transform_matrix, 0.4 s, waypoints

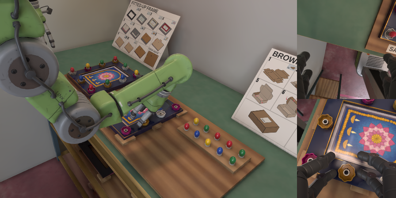R 425 -142 59, -11 44 -89, 97 24 -1, 39, tips 18 -27 146, 18 27 147, -18 27 147, -18 -27 146. L 336 458 168, 0 0 -100, 17 -99 0, 126, tips 18 74 147, 18 -74 147, -18 -74 147, -18 74 147. Base. Camera -29 -627 584, 59 59 -56, 73 -68 5
right matrix: -0.208 0.972 -0.113 0.425 0.867 0.236 0.440 -0.142 0.454 -0.006 -0.891 0.059; gripper: 0.039; thumb: 0.018 -0.027 0.146; index: 0.018 0.027 0.147; middle: -0.018 0.027 0.147; ring: -0.018 -0.027 0.146
left matrix: 0.986 0.169 0.001 0.336 0.169 -0.986 -0.001 0.458 0.001 0.001 -1.000 0.168; gripper: 0.126; thumb: 0.018 0.074 0.147; index: 0.018 -0.074 0.147; middle: -0.018 -0.074 0.147; ring: -0.018 0.074 0.147
base: 0.000 0.000 0.000

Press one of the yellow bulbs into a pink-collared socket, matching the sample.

right matrix: -0.258 0.958 -0.126 0.440 0.866 0.287 0.410 -0.155 0.429 -0.003 -0.903 0.079; gripper: 0.026; thumb: 0.018 -0.020 0.146; index: 0.018 0.020 0.147; middle: -0.018 0.020 0.147; ring: -0.018 -0.022 0.146
left matrix: 0.986 0.169 0.001 0.336 0.169 -0.986 -0.002 0.458 0.001 0.002 -1.000 0.168
